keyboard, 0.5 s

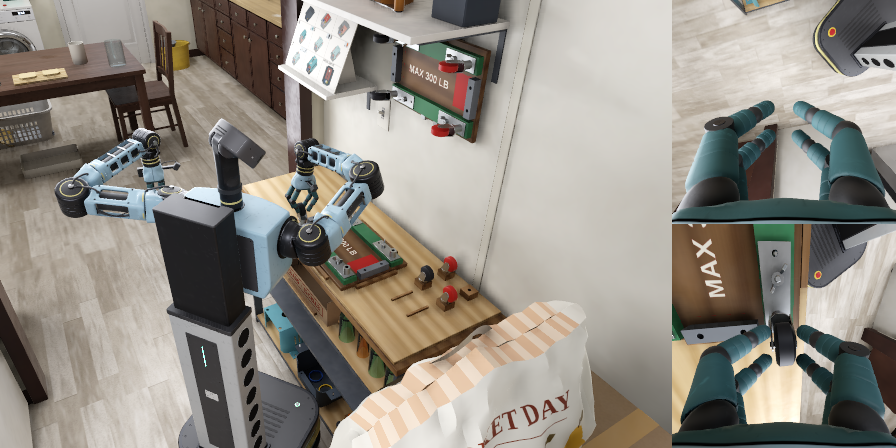R -118 1005 1575, -12 99 -8, -87 -14 -48, 26, tips 19 -21 130, 19 21 130, -19 22 130, -19 -22 131. L -615 965 1565, 0 100 0, 29 0 -96, 19, tips 18 17 131, 19 -18 131, -19 -18 131, -19 17 131. Base. Camera 1129, 0 57 82, 100 -1 0

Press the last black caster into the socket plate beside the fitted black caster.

R> d31 r35 s23 i1 q14 z4 middle 0 1 1 L> x1
